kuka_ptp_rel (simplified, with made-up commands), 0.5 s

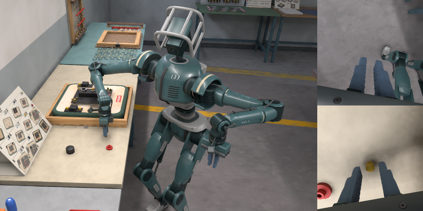R joints 70 57 -90 121 -108 81 110, 367 -215 29, 0 0 -100, -71 -71 0, 30. L joints 72 102 -67 120 97 -94 26, 295 453 187, -1 -1 -100, 11 -99 1, 14. Torso joints 397. Base. Camera 1181 964 1030, -63 -60 -50, -71 71 4

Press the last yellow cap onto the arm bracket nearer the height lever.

R: PTP_REL {A1 -1.11, A2 -0.53, A3 -0.52, A4 -1.22, A5 -0.75, A6 -0.98, A7 -0.41}
R: GRIP(0.0)
